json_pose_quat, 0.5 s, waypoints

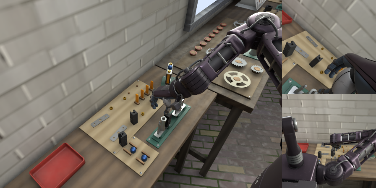R 453 -136 1003, -1 0 -100, 100 -4 -1, 32, tips 13 17 105, 20 62 106, 5 62 105, -9 34 55, -18 33 50. Base. Camera 223 276 1536, 44 -56 -70, -79 -62 1
{"arm": {"position": [0.453, -0.136, 1.003], "rotation": [0.004, -0.722, -0.692, 0.005], "gripper": 0.032, "thumb": [0.013, 0.017, 0.105], "index": [0.020, 0.062, 0.106], "middle": [0.005, 0.062, 0.105], "ring": [-0.009, 0.034, 0.055], "little": [-0.018, 0.033, 0.050]}, "base": [0.000, 0.000, 0.000]}

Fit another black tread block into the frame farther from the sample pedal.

{"arm": {"position": [0.513, -0.015, 0.987], "rotation": [-0.002, -0.784, -0.621, 0.001], "gripper": 0.033, "ring": [-0.009, 0.034, 0.056]}}
